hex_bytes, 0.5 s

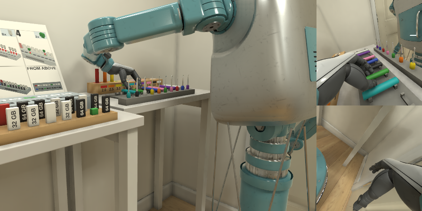R 533 540 1109, 0 100 1, -61 -1 80, 96, tips 15 -12 123, 21 106 124, 4 106 125. L -95 135 1032, 48 85 -22, -65 17 -74, 20, tips 15 -29 124, 23 -64 125, 7 -64 125. Base. Camera 962, 0 19 98, 100 -2 0

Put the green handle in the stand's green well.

8008008008008008000008008008008008008008008008007F980280D800800800E558007BD80080082280A80083A7FF800800800
